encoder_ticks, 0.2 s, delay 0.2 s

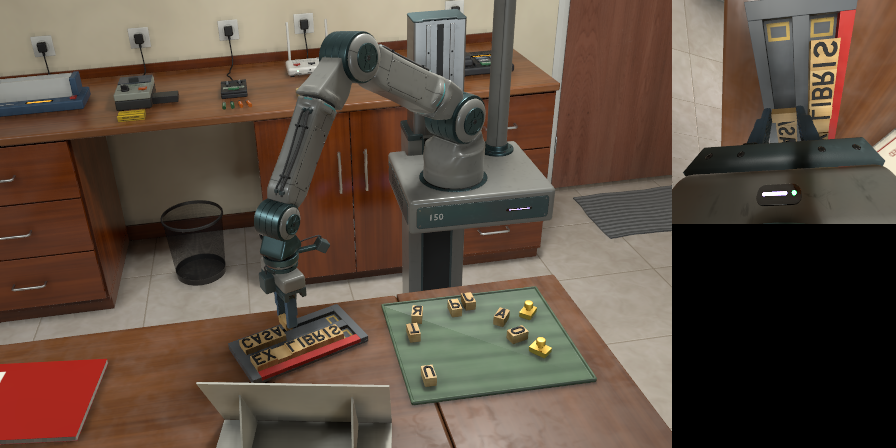R joints 57 51 11 90 -13 40 -153, 428 -435 60, 0 0 -100, 92 39 0, 35. Torso joints 525. Base. Camera 1616 -417 928, -87 7 -49, 11 99 -5
2695,2627,2168,3072,1901,2505,309,35,525,0,0,2048

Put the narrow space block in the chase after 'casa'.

2691,2654,2164,3067,1895,2483,314,27,525,0,0,2048
